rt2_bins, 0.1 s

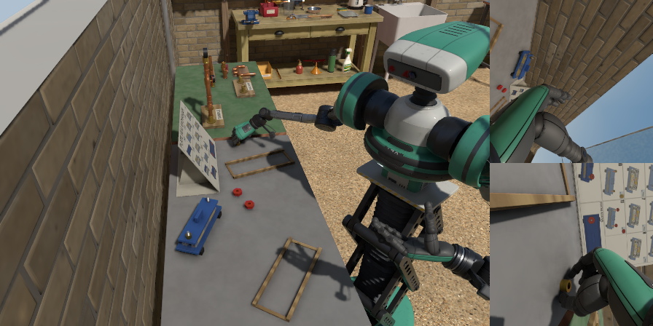R 102 -828 16, 1 -57 -82, 100 1 0, 17, tips 15 24 124, 15 70 125, 6 43 74, -10 40 66, -22 39 59. L 394 209 448, 8 -64 77, -62 57 54, 96, tips 15 12 123, 21 -106 124, 4 -106 125, -13 -107 122, -28 -104 102. Base. Camera 1022 481 1028, -48 -66 -58, -80 60 -2

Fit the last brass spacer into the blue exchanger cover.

0 128 128 128 128 128 128 223 128 132 128 128 124 128 128 128 128 128 128 128 128 128 128 128 128 128 128 128 128 0 128 128 128 128 128 128 128 128 128 128 128 128 128 128 128 128 128 128
